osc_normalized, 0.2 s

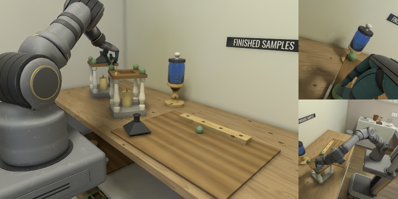R 505 411 1048, 17 29 -94, 87 -50 1, 0, tips 14 30 104, 14 47 104, 6 37 55. Base. Camera -38 -480 1199, 63 72 -30, 76 -65 2

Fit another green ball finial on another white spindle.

[-0.002, -0.005, 0.039, 0.000, 0.000, 0.000, 1.00, 0.000, -0.019, 0.001, -0.003, 0.020, -0.001, 0.000, 0.000, 0.000, 0.000, 0.000, 0.000]
